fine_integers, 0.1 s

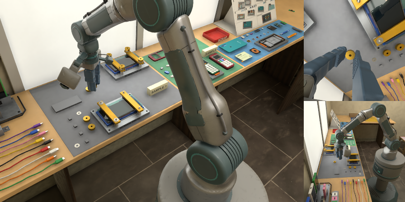R 570 -150 65, 1 0 -100, -26 97 0, 23. Base. Camera 22 474 760, 30 -67 -68, -88 -47 6
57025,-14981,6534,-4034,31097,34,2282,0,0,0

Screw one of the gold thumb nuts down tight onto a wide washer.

56012,-14485,7320,-9096,30076,45,1456,0,3,0
